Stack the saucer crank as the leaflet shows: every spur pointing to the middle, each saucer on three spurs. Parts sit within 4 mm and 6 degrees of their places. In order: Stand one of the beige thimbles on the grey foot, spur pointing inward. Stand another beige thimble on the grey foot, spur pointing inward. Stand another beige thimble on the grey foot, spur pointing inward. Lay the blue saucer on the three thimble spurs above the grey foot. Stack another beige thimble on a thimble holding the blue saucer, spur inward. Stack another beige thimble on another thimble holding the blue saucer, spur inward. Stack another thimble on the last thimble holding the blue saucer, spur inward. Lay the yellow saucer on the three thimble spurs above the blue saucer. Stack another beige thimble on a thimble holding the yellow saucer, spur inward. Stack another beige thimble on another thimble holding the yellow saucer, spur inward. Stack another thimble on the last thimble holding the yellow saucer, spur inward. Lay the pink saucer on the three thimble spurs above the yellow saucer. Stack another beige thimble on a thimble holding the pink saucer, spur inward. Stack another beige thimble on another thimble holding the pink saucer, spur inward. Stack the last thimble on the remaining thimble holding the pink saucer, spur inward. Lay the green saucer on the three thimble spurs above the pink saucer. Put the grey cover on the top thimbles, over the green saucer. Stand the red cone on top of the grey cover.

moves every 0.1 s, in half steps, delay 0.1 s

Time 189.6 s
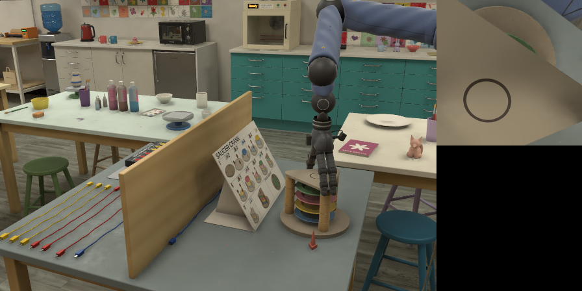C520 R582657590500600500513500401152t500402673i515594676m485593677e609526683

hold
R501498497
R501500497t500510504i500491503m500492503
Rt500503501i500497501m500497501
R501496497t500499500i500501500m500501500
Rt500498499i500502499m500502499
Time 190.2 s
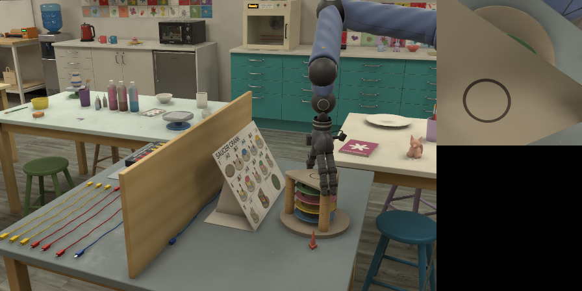C520 R582657590500600500513500401152t500401672i515595675m485594676e609526683

R501494497t500497498i500503498m500503498
Rt500497497i500504497m500504497
R501494497t500492494i500510493m500510493
R501488497i500508495
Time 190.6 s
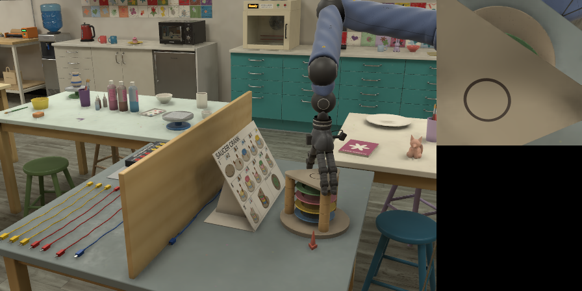C520 R582656590500600500513500401152t500396669i515600672m485599673e609525683

R501478497t500496498
R501464497
R501456497
R501460497t500501500e510472505
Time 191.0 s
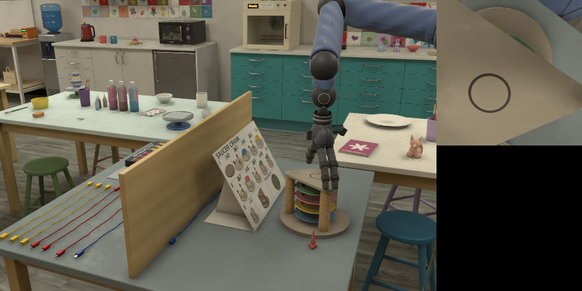C520 R582649590500600500513500401152t500392667i515605669m485605669e611521684

R501468497e510474505
hold
R501494497
hold
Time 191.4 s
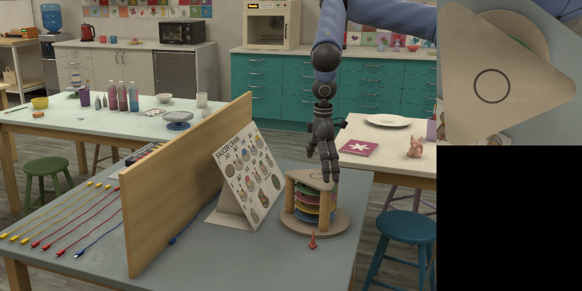C520 R582646590500600500513500401152t500393667i515605669m485605668e611517684

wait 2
Rt500502502i500498501m500498502
Rt500507505i500494504m500493505
Rt500512508i500489508m500489508
Rt500512508i500488508m500488508
Rm500491505
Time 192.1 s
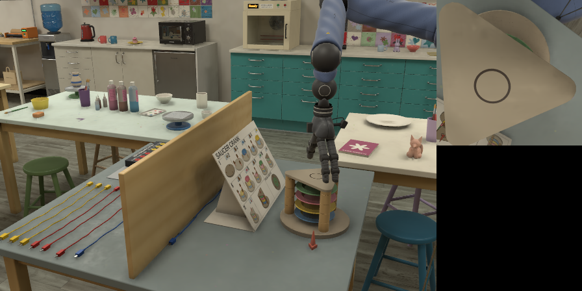C520 R582646590500600500513500401152t500402673i515598674m485598674e611517684

Rt500504502
Ri500498501
Rt500501500i500499500
R500498496500498500500t500504500i500495500m500495500
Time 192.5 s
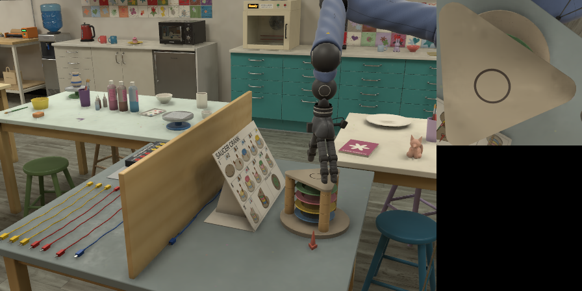C520 R582646590500600500513500401152t500408677i515591678m485591678e611517684

R500498489500486500500t500512500i500488500m500488500
R496498478500470500500t500512500i500489500m500488500
R491498461500448500500t500510500i500489500m500489500
R487498445500428500500t500507500i500489500m500489500e464490456
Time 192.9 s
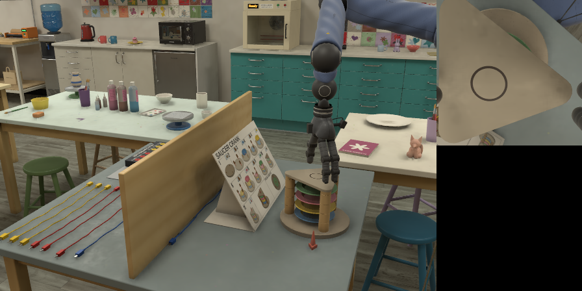C520 R581646587500600500529500404136t500420677i515579679m485578678e608517680

R483498429500418500500t500506500i500490500m500489500
R482498419501412502500t500506500i500490500m500489500
R481504417500412500500t500506500i500489500m500489500e448494426
R482512419500414500500t500507500i500489500m500489500
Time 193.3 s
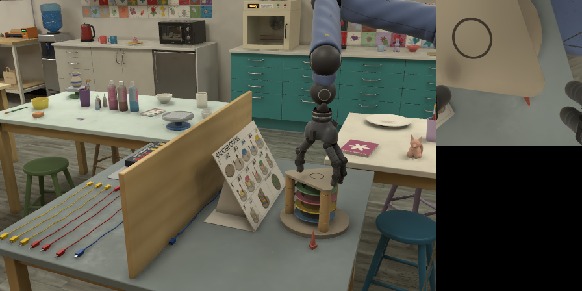C520 R577646572500600500579500439114t500428677i515566679m485564678e597514664

R483526429500422500500t500508500i500489500m500489500
R487544439498430501500t500509500i500489500m500488500
R488568453498442501500t500509499i500489498m500488496e465542454
R493588464498452501500t500509499i500488492m500488490
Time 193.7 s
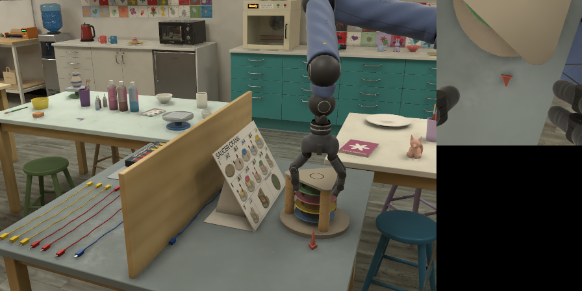C520 R573654558501600500600500490090t500438677i515552678m485550678e587520650

R496596474498462501500t500509500i500488487m500487484
R497592480499470503500t500509500i500488484m500489486
R499570487499482503500t500512493i500489490m500490492
R502546493501490502500t500512488i500497495m500497497
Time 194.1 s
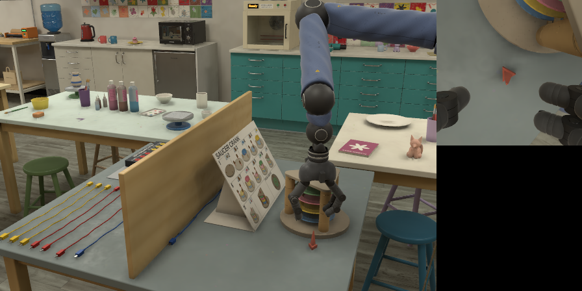C520 R572674553501600500599500517061t500450676i515534663m485533661e582533644

R500522496t500512484i500498498m500497499e496514495
Rt500511489i500497500m500498500
Rt500509494i500497500
Rt500499504m500498499
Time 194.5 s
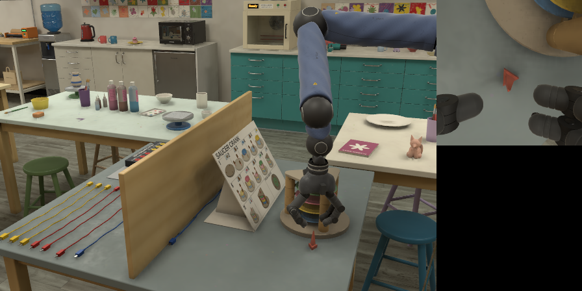C520 R572678553500600500598500520041t500467660i515530660m485529660e581535643

Rt500494503i500499500m500499500
Rt500499498
Rt500503496m500500501
Rt500504497
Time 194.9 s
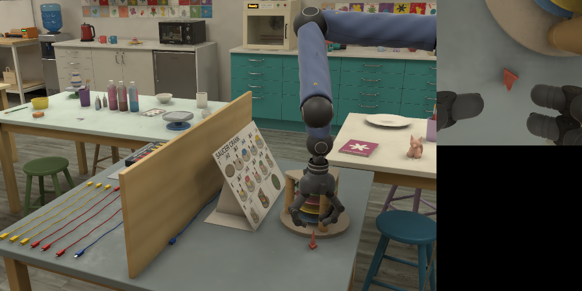C520 R572678553500600500598500520041t500465660i515529660m485528660e581535643

Rt500503499
Rt500503500
hold
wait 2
R498522501
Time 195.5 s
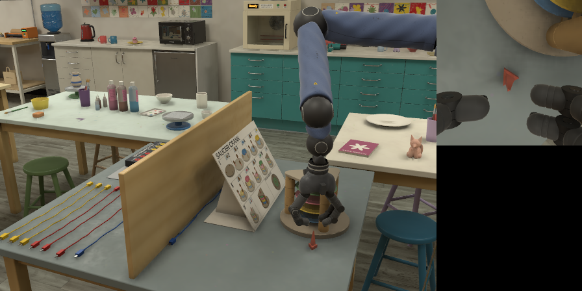C520 R572678553500600500598500520036t500470659i515529660m485528660e581535643

R494546502
R496562501
R496562501
R499556498
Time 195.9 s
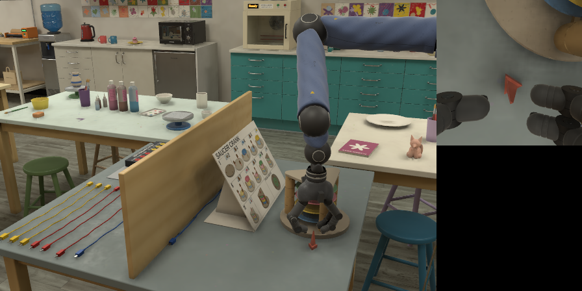C520 R571689553500600500598500520036t500470659i515529660m485528660e581545642

R500546496e498536494
R501534497e499524496
R501522497e500518500
R501514497e501514504
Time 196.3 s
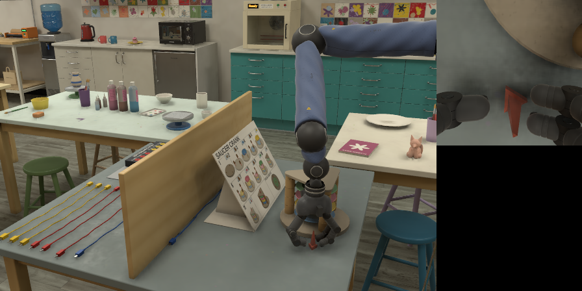C520 R571698553500600500598500520036t500470659i515529660m485528660e580550641

R502510499e501510504
Re501504504
hold
hold
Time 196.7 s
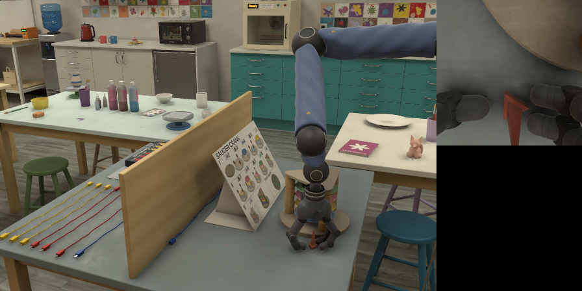C520 R571700553500600500598500520036t500470659i515529660m485528660e580551641

hold
Rt500504500i500496500m500495500
Ri500495500
Rt500504500i500495500m500495500
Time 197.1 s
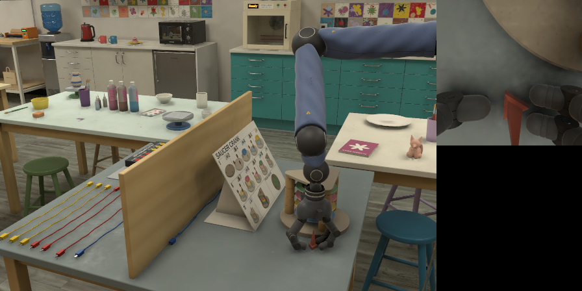C520 R571700553500600500598500520030t500473659i515526660m485525660e580551641

Rt500503500i500495500m500495500
Rt500503500i500495500m500495500
Rt500503500i500495500m500495500
Rt500504500i500495500m500495500
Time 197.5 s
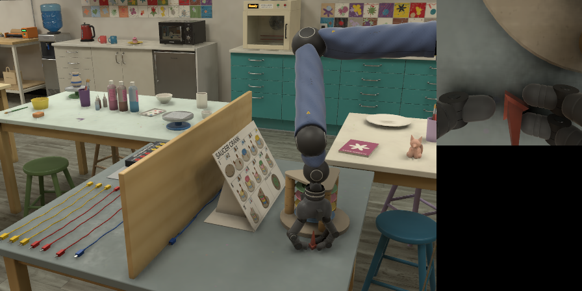C520 R571700553500600500598500520021t500476659i515520660m485519660e580551641

Rt500504500i500495500m500495500
Rt500504500i500495500m500495500
Rt500504500i500495500m500495500
Rt500504500i500495500m500495500
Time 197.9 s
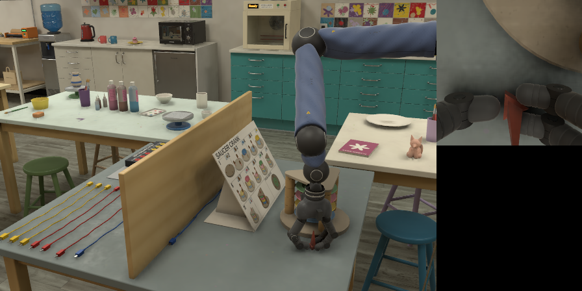C520 R571700554500600500598500520010t500481659i515514660m485513660e580551641

Rt500505500i500495500m500494500
Rt500505500i500495500m500495500
Rt500500499i500499499m500499499
Rt500502497i500499498m500499498
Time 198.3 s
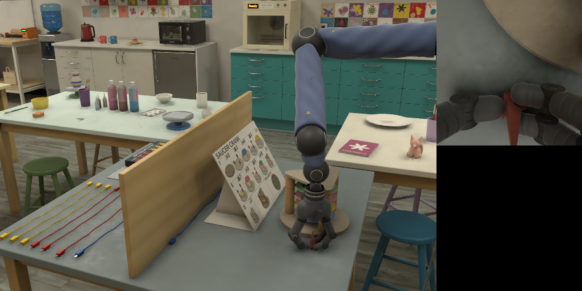C520 R571700553500600500598500520003t500484660i515511661m485509661e580551641

Rt500503497i500498498m500498498
hold
Rt500504499i500497499m500497499
hold
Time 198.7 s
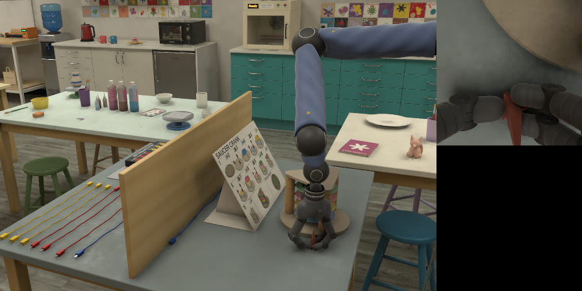C520 R571700554500600500598500520003t500485658i515511660m485509660e580551641

hold
hold
R501480497500502500500
R501456497
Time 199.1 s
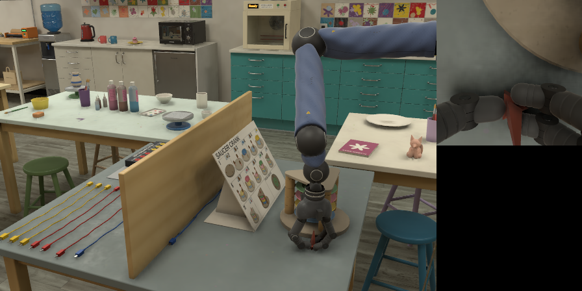C520 R571699553500600500598500519003t500485659i515511660m485509660e580551641

R503428501500508500500
R504406505500518500500
R503388507500526500500e515422527
R504380509502532499500e518418530
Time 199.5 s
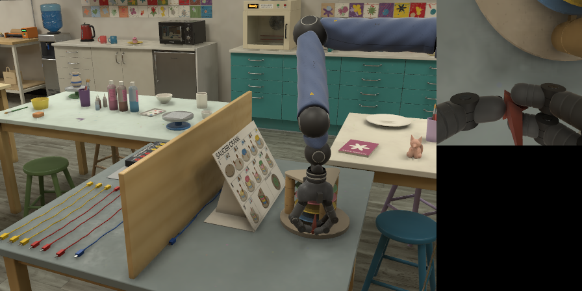C520 R571680555499600500600501507003t500485659i515511660m485509660e583538646

R502378512501536497500e523418532
R504380516501538497500e527418532
R507382523502538499500
R510390532502536499500
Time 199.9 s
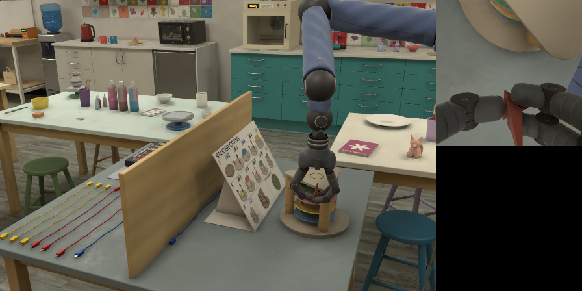C520 R572654559499600500598501480003t500485659i515511660m485509660e588520653

R511412545499528498500
R513434555499522498500
R517462571501514497500e552474568
R519480583e558482572
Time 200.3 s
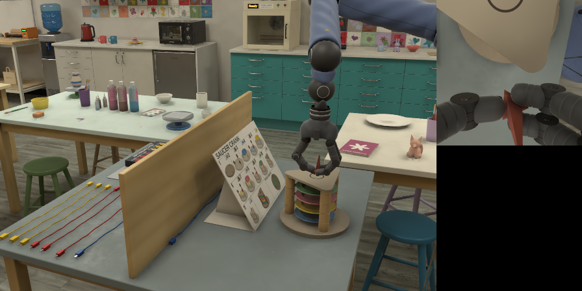C520 R574640569499600499594500465003t500485659i515511660m485509660e596512663

R521492588e564490578
R523498588
R518506570
R511514545
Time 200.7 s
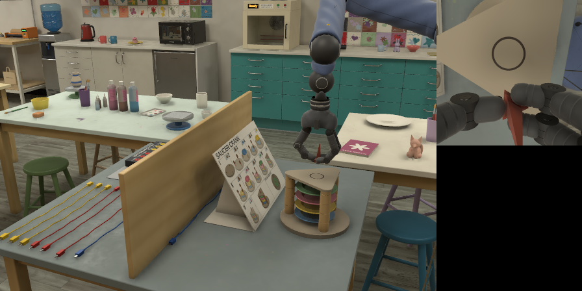C520 R579639589500600499593500464003t500485659i515511660m485509660e612509681

R506526521
R502530506
R502520499t500502499i500496498m500496498
R501506497
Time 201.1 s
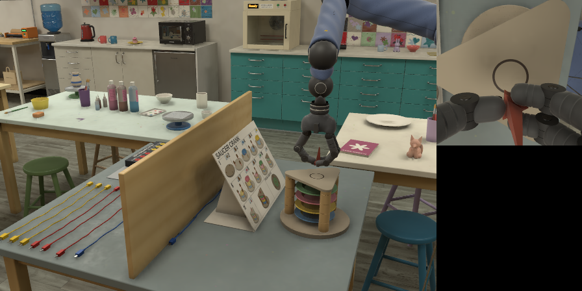C520 R580645593501600500593499464003t500485659i515511660m485509660e613514684

hold
hold
R505512507501502502500
R508530514e508522516
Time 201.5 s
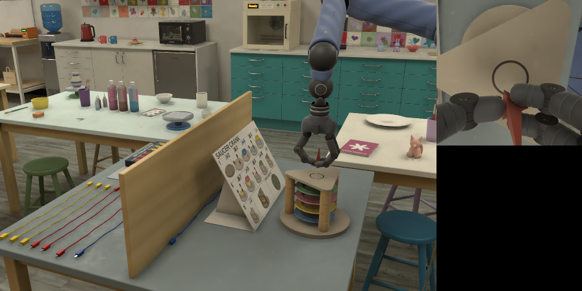C520 R580645593500600500593500464003t500485659i515510660m485509660e613514684

R507536512500502500500e506526515
R504530505e502526510
R504524499e500524506
R501520497e500518504
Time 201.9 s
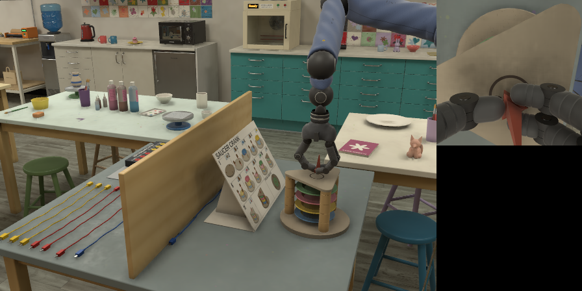C520 R581654596500600500593500462003t500485659i515510660m485509660e613519686

R501516497
R501510497
R501506497
R501500497
